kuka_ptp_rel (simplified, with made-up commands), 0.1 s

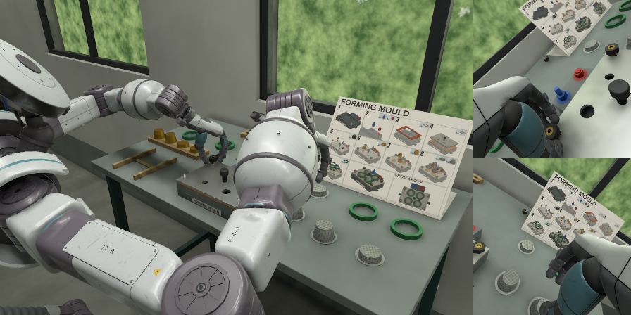R joints 139 79 -83 113 82 -75 30, 698 -426 1035, 0 0 -100, 100 9 0, 41, tips 21 27 153, 34 89 155, 9 89 155. L joints 125 37 -78 121 60 -86 66, 689 -3 947, 3 2 -100, -96 28 -2, 29, tips 21 -34 153, 33 -82 154, 9 -84 155. Torso joints 280. Base. Camera 37 -964 1511, 56 70 -44, 78 -63 -3

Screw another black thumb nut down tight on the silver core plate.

R: GRIP(41.7)
L: PTP_REL {A1 0.00, A2 -0.04, A3 0.02, A4 -0.19, A5 0.01, A6 0.05, A7 -0.14}
L: GRIP(30.4)
